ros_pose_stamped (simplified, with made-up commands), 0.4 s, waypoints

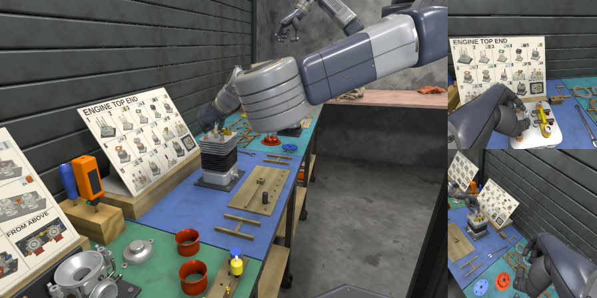R 459 -442 466, -6 17 -98, 94 34 0, 12, tips 17 28 106, 18 66 108, 7 44 74, -10 41 66, -21 39 59. L 605 -6 209, 11 -57 -81, -98 -19 0, 7, tips 14 -31 125, 15 -63 125, 7 -44 74, -10 -40 66, -21 -39 59. Base. Camera 232 735 457, 39 -84 -37, -91 -41 -4
right_pose: {position: {x: 0.4590, y: -0.4419, z: 0.4656}, orientation: {x: -0.574, y: -0.814, z: -0.050, w: 0.073}}
right_gripper: {position: 0.0124}
right_thumb: {thumb_x: 0.0170, thumb_y: 0.0275, thumb_z: 0.1064}
right_index: {index_x: 0.0179, index_y: 0.0662, index_z: 0.1083}
right_middle: {middle_x: 0.0065, middle_y: 0.0437, middle_z: 0.0742}
right_ring: {ring_x: -0.0095, ring_y: 0.0407, ring_z: 0.0658}
right_little: {little_x: -0.0214, little_y: 0.0390, little_z: 0.0593}
left_pose: {position: {x: 0.6048, y: -0.0062, z: 0.2086}, orientation: {x: 0.734, y: -0.606, z: 0.236, w: 0.196}}
left_gripper: {position: 0.0070}
left_thumb: {thumb_x: 0.0142, thumb_y: -0.0313, thumb_z: 0.1245}
left_index: {index_x: 0.0154, index_y: -0.0626, index_z: 0.1253}
left_middle: {middle_x: 0.0066, middle_y: -0.0440, middle_z: 0.0742}
left_ring: {ring_x: -0.0102, ring_y: -0.0404, ring_z: 0.0657}
left_little: {little_x: -0.0210, little_y: -0.0393, little_z: 0.0593}
base: {forward: 0.0000, left: 0.0000, turn_left: 0.000}

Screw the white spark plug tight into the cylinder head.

right_pose: {position: {x: 0.4580, y: -0.4420, z: 0.4661}, orientation: {x: -0.574, y: -0.814, z: -0.051, w: 0.072}}
right_gripper: {position: 0.0126}
right_thumb: {thumb_x: 0.0176, thumb_y: 0.0269, thumb_z: 0.1068}
right_index: {index_x: 0.0171, index_y: 0.0670, index_z: 0.1082}
right_middle: {middle_x: 0.0066, middle_y: 0.0437, middle_z: 0.0743}
right_ring: {ring_x: -0.0095, ring_y: 0.0407, ring_z: 0.0659}
right_little: {little_x: -0.0213, little_y: 0.0390, little_z: 0.0594}
left_pose: {position: {x: 0.6037, y: -0.0070, z: 0.2089}, orientation: {x: 0.734, y: -0.606, z: 0.235, w: 0.196}}
left_gripper: {position: 0.0072}
left_thumb: {thumb_x: 0.0147, thumb_y: -0.0313, thumb_z: 0.1245}
left_index: {index_x: 0.0148, index_y: -0.0626, index_z: 0.1253}
left_middle: {middle_x: 0.0065, middle_y: -0.0434, middle_z: 0.0734}
left_ring: {ring_x: -0.0103, ring_y: -0.0404, ring_z: 0.0651}
left_little: {little_x: -0.0210, little_y: -0.0394, little_z: 0.0588}
base: {forward: 0.0002, left: -0.0003, turn_left: 0.000}
